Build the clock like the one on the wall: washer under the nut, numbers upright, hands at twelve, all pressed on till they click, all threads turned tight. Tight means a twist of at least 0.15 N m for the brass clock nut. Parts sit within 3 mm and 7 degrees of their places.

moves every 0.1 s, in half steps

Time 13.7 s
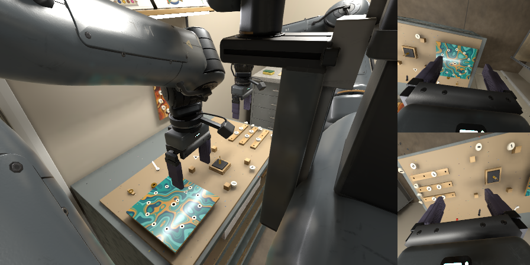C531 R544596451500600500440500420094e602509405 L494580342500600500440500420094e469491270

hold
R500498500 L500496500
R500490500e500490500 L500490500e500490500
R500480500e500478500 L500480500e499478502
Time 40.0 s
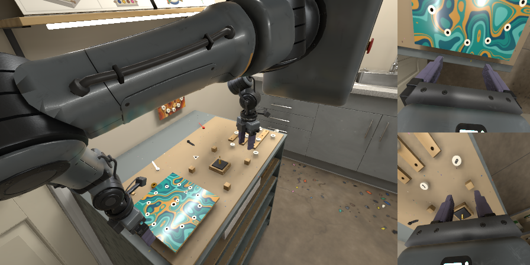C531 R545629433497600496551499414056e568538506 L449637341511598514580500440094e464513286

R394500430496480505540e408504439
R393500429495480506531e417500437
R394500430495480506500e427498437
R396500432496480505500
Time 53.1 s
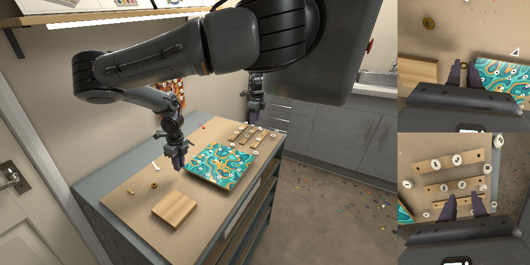C531 R570631492500600500560500580036e623516519 L476635412500600500560500580019e449523356

L613484539
L614484538
L616484539
L613484539
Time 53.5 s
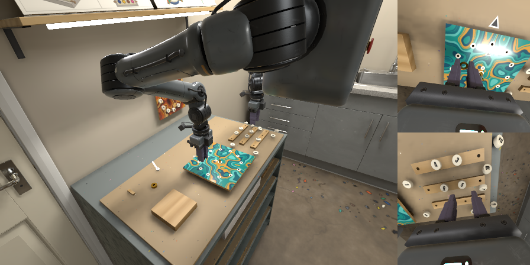C531 R570631492500600500560500580036e623515519 L502631420500600500560500580019e455527372

L606486536e547512581
L581496528
L551506519
L525512508
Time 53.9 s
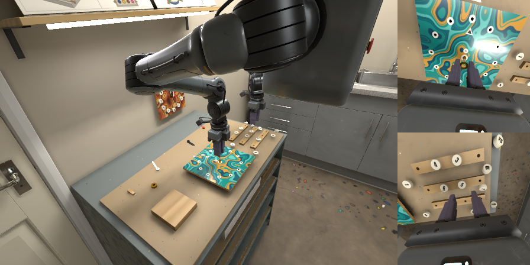C531 R570631492500600500560500580036e623515519 L517631426500600499560501580019e464530386

L507514501
hold
hold
L499500502
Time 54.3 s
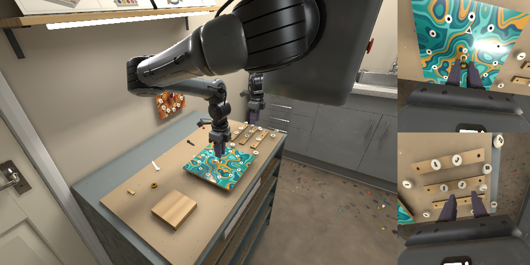C531 R570631492500600500560500580036e623515519 L517633426500600500560500580019e465532386

hold
hold
L500502500
L498506499
L498516499
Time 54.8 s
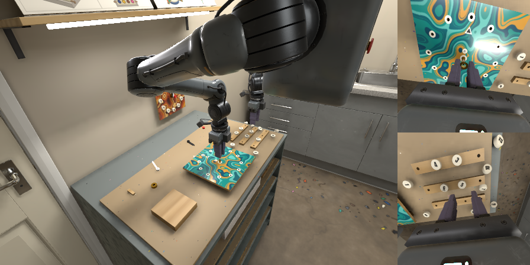C531 R570631492500600500560500580036e623515519 L517633426500600500560500580019e465532386

L500526500
L500528500
L500524500
L499518502501504498500
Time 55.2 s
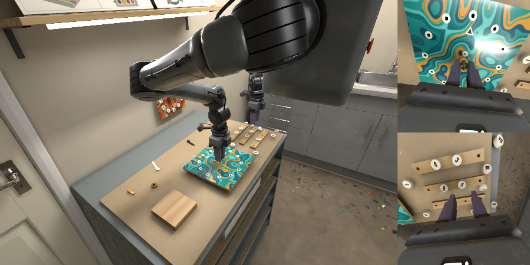C531 R570631492500600500560500580036e623515519 L517639426500600499560501580019e466535386

L499510502501510498500
L500506500500514500500
L500504500500518500500
L500504500500518500500
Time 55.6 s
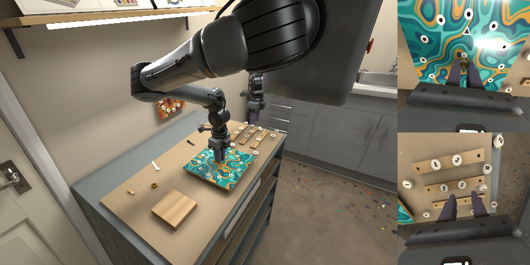C531 R570631492500600500560500580036e623515519 L517641426501600500568500573019e466535386

L498502499500514500500
L500502500500508500500
hold
hold
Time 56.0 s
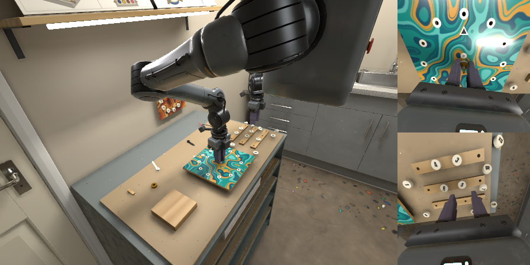C531 R570631492500600500560500580036e623515519 L517641426500600500573500568019e467535386

hold
L500502500
L500506500
L500508500
L500506500500500500510
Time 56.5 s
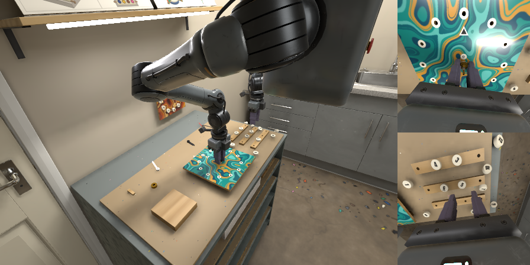C531 R570631492500600500560500580036e623515519 L517642426500600500573500568019e467536386

L500504500500500500508
hold
hold
hold
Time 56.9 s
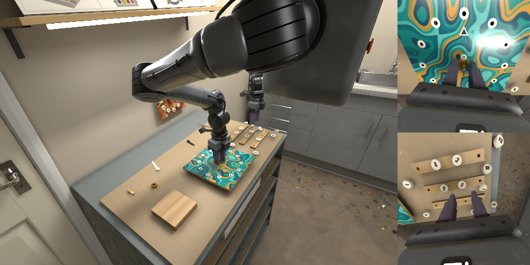C531 R570631492500600500560500580036e623515519 L517643426500600500573500568027e467536386

hold
L500496500
L500476500
L498452499500498500500
L496432499500496500500
